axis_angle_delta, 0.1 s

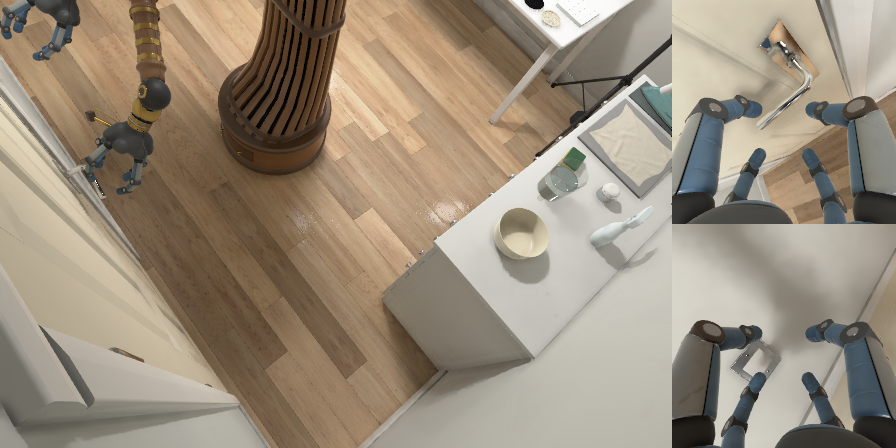R 876 -3 1167, 82 0 -58, 0 100 0, 90, tips 0 -55 179, 54 0 178, 0 54 178, -54 0 178. L 902 396 1028, 71 11 -69, 7 -99 -7, 90, tips 0 55 179, 55 0 179, 0 -55 179, -55 0 179. Camera 927 1149 2245, -35 -20 -92, -77 62 16

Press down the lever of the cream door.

right position: 0.0 0.0 0.0; gripper: 9.0; thumb: 0.0 0.0 -0.1; index: 0.0 0.0 0.0; middle: 0.0 0.0 0.0; ring: 0.0 0.0 0.0
left position: 0.3 0.1 -0.3; thumb: 0.0 0.0 0.0; index: 0.0 0.0 0.1; middle: 0.0 0.0 0.1; ring: 0.0 0.0 0.1
